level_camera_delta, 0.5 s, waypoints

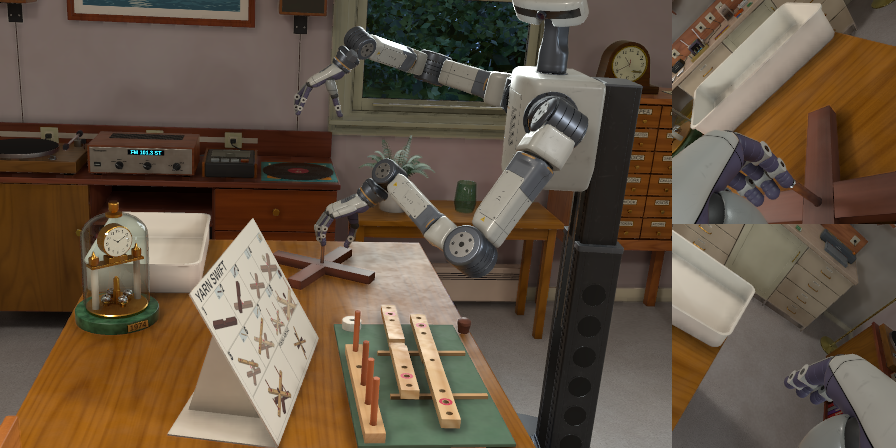R -30 383 2232, 0 100 0, -100 0 4, 96, tips 15 -12 123, 21 106 124, 4 106 125, -13 107 122, -28 104 102. L 30 661 1929, -12 99 -1, 99 12 -4, 44, tips 15 -17 124, 21 -78 125, 4 -76 125, -13 -77 121, -27 -79 109. Base. Camera 747, 1 30 95, 100 -5 0

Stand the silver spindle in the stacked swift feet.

R497501500500500500500 L500506497497500493495t500500500i499507500m500499500l500500500 B500500500
